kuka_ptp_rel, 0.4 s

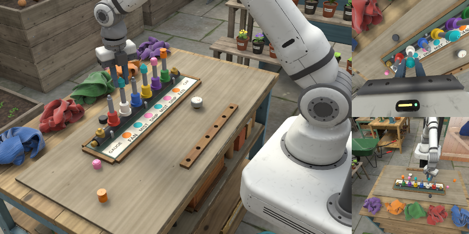R joints -12 35 90 0 55 34, 632 126 179, 0 0 -100, -37 -93 0, 23. Torso joints 537. Base. Camera -104 746 752, 51 -61 -61, -78 -62 -4

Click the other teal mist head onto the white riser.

PTP_REL {A1 -0.05, A2 2.01, A3 0.46, A4 0.00, A5 -2.36, A6 0.04}
GRIP(0.5)
